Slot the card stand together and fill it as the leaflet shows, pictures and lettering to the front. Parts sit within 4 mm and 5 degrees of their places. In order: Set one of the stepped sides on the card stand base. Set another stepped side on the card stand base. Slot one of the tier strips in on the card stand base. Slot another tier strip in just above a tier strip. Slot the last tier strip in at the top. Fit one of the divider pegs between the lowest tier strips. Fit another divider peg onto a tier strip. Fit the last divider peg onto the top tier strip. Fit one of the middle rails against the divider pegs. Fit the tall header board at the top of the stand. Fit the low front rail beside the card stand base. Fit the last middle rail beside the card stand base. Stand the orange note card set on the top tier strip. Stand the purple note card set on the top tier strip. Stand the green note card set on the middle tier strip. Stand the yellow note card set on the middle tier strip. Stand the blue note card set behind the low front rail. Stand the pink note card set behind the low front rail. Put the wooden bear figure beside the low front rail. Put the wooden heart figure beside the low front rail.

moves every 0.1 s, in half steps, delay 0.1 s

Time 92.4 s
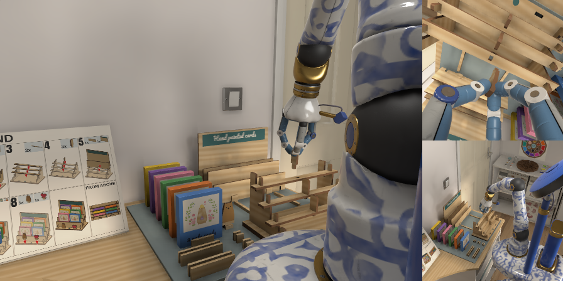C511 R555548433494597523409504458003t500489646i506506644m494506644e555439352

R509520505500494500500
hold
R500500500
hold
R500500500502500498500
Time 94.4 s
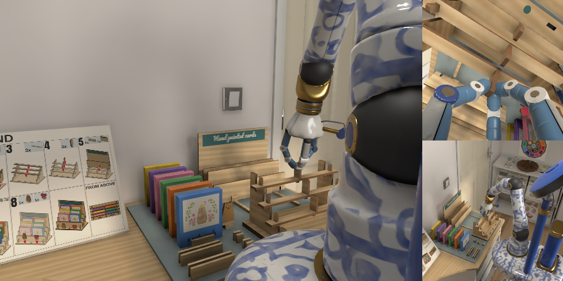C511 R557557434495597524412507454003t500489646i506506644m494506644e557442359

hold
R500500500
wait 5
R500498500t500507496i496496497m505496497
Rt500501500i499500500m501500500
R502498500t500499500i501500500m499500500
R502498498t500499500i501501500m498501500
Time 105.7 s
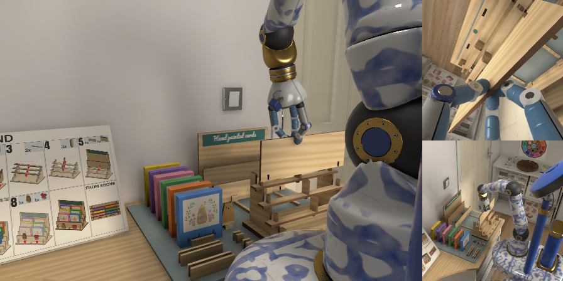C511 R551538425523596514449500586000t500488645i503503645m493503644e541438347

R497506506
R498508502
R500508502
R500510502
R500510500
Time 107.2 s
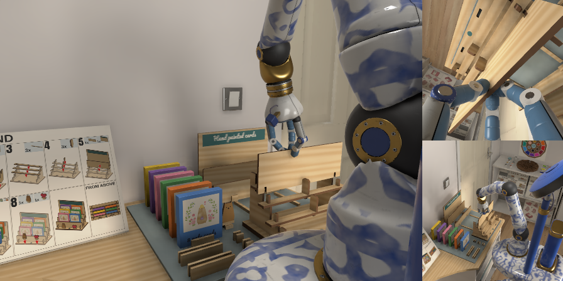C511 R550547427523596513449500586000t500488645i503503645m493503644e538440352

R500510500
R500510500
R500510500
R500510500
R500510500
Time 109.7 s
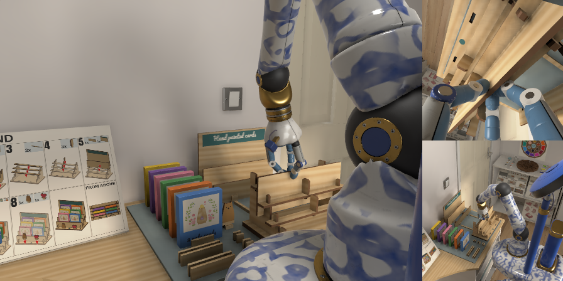C511 R550561427523596513449500586000t500488645i503504645m493503644e533444360

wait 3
Rt500523485i474483474m527485476
Rt500512494i486491490m514492491
Rt500499500i499500500m501500500
Ri501500500m499500500
Rt500499500i501500500m499500500
Rt500499499i501501499m499500499
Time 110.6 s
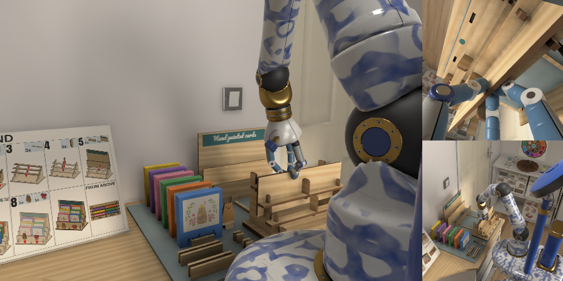C511 R550561427523596514449500586005t500485646i505505646m491505645e533444360

Rt500498499i502501499m499501499
hold
Rt500499500
Rt500501500
Rt500502500
Rt500503500
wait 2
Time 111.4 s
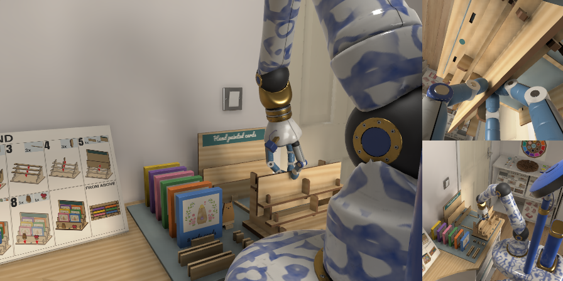C511 R550561427523596514449500586008t500485645i507506645m490506644e533445360

R500484500
R500458500t500501500
R497448508502500500500i499499500
R491452525504500498500t500501500i501500500m499500500
R479462550506500495500t500495501i509504501m493503501
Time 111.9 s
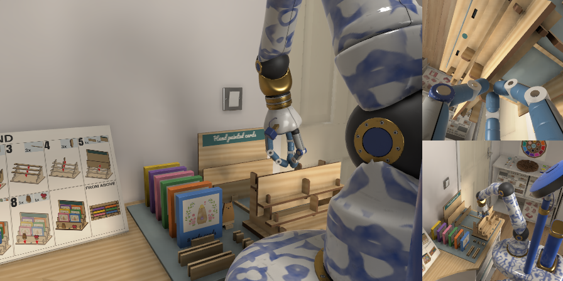C511 R549552428523596515449499586007t500486645i507506645m490506644e535442356

R469468574510498495500t500493501i510505501m493504502
R463474590514498495500t500494501i509504501m494504502
R461478594514496495500i505502501
R460482597516496494500m498501501
R458484599516496494500
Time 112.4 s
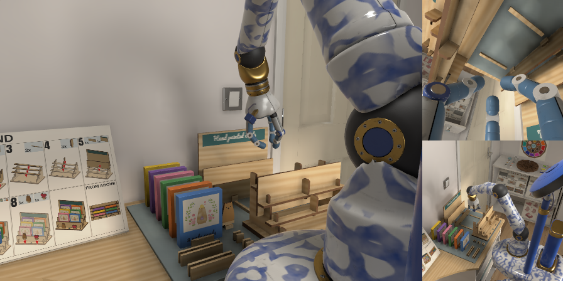C511 R540544451528593524447494585024t500480646i517510646m483510646e529447363

R458484597516496494500
R460484597516496494500
R462486598516496494500
R460486599517496494500
R460490597517496494500
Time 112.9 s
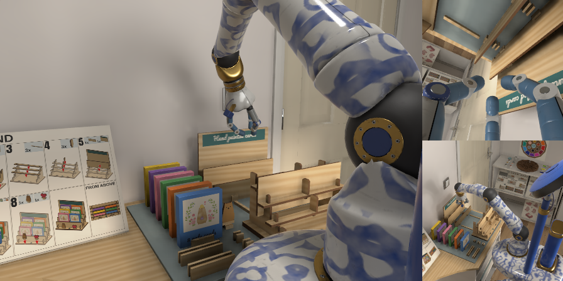C511 R529540478532588536444486582025t500480646i518511646m482510647e521460376

R461492592516496494500
R466498582514498497500
R473502565512498497500
R484504542
R494502517504498500500
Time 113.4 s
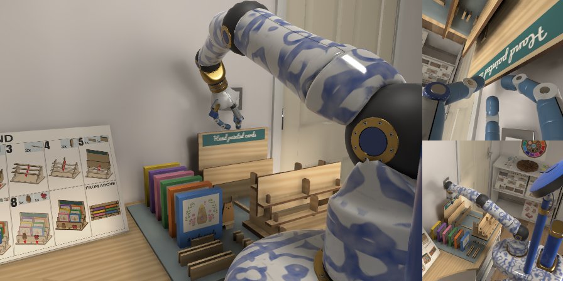C511 R519538499535582546442480579025t500480646i518511646m482510647e517480391

R500500504
hold
hold
hold
R502516504
R505532508
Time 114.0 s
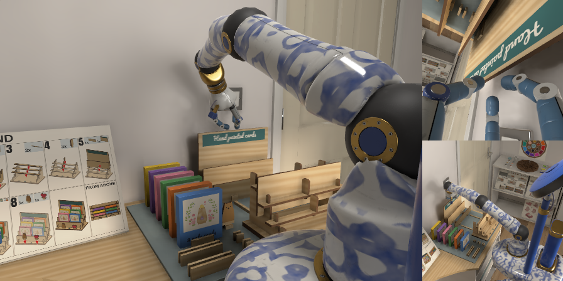C511 R519538500534581547442479578025t500480646i518511646m482510647e517482392

R507536509
R507532507
R502518504
hold
hold
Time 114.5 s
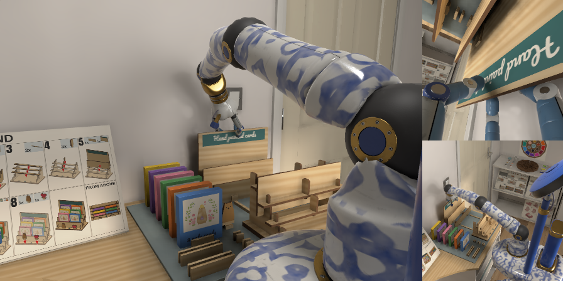C511 R520546502534581547442479579025t500480646i518511646m482510647e517486394

Rt500502500i498499500m503499500
Rt500504500i496498500m505498500
Rt500504500m505497500
Rt500504500i496497500m505497500
R502500500t500504500i496497500m505497500
Rt500504500i496497500m505497499
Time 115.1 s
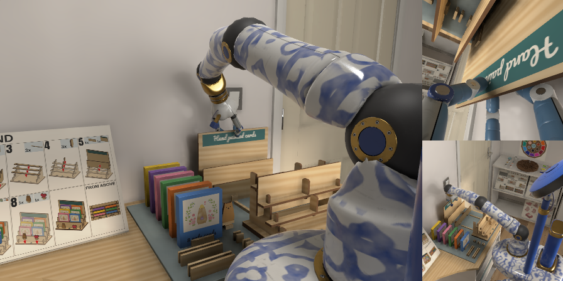C511 R520546502534581547442479578017t500483646i515509646m487508647e517486394

Rt500499500i496498500m505497499
Ri496498500m505497500
Rt500499500i495497500
Ri495497500m504497500
Ri495497500
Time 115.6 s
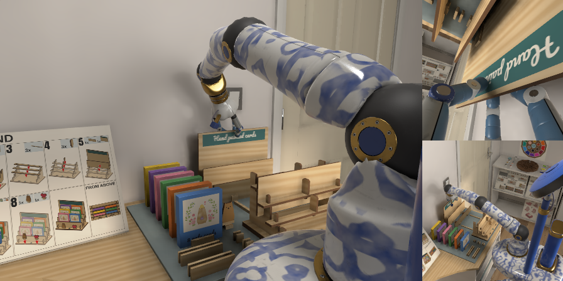C511 R520546502534581547442479578007t500484647i509505647m493505647e517486394

Rt500506497i492495495m509494494
Rt500517491i480488484m521487483
Rt500525484i470483471m531482470
Rt500527483i469482469m533481468
hold
Ri469482471
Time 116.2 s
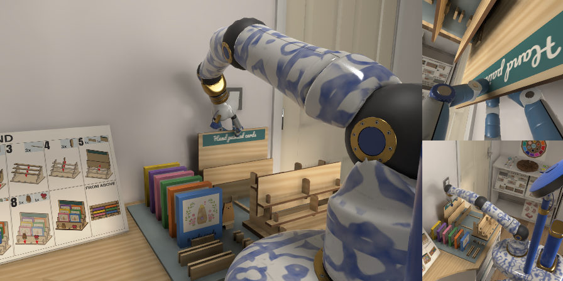C511 R521547503534581547442479579000t500487645i505503646m496503646e517486394

Rt500525484
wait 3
R498496498
hold
R500496500
hold
hold
R500498498
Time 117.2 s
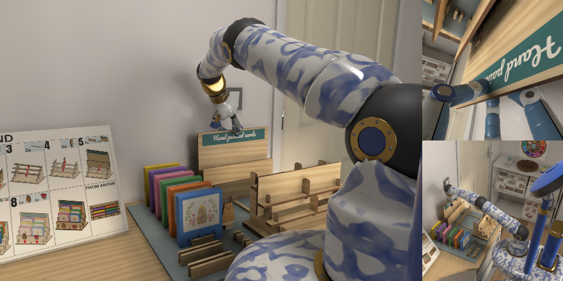C511 R520546503534581547442479579000t500487645i505503646m496503646e517486394

R500486498
R500464500
R502446498
R502444496
R503442492
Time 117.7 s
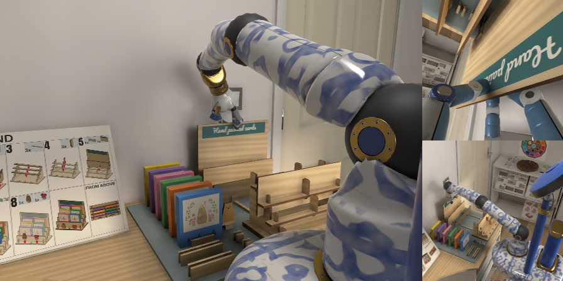C511 R520538502534581547442479578000t500487645i505503646m496503646e518485394

R507444485
R510440481
R512442477
R510450479
R512450477
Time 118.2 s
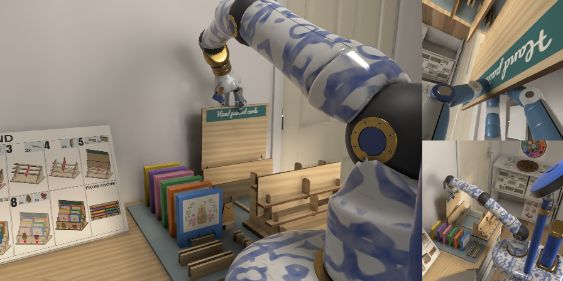C511 R522525498534581548442478578000t500487645i506503646m496503646e520476390

R520448460500504498500
R532452438498504498500
R540458421494504499500
R545462413494506499500
R547468411494506499500
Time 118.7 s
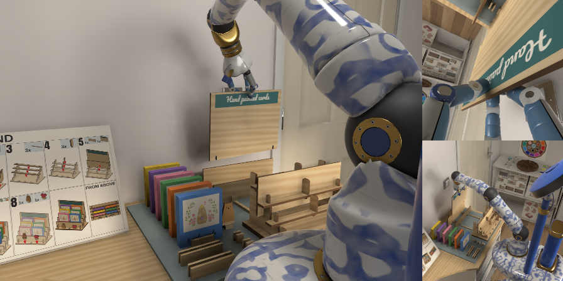C511 R531511483536582545443481580000t500487645i506503646m496503646e522459377

R547470409492506497500
R547472409492508497500
R547474409494508497500
R547476409494506497500
R547480409492506497500
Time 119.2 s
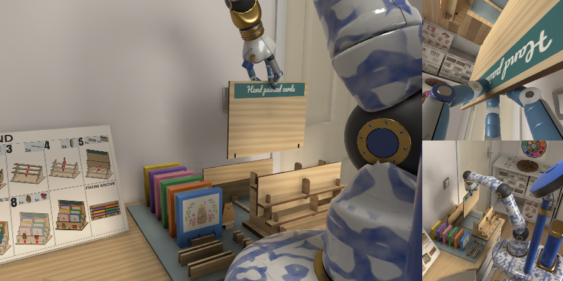C511 R544504458540583540447485584000t500487645i506503646m496503646e531443356

R542490421492506497500
R534502436494506499500
R522512458496504498500
R510520479
R503520494
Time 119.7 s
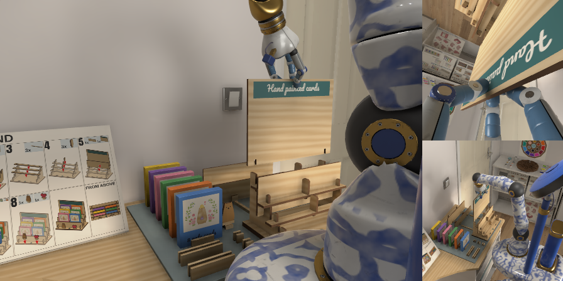C511 R554505441542583535450489586000t500487645i506503646m496503646e541437341

R500510500
hold
hold
R500498500498500500500
hold
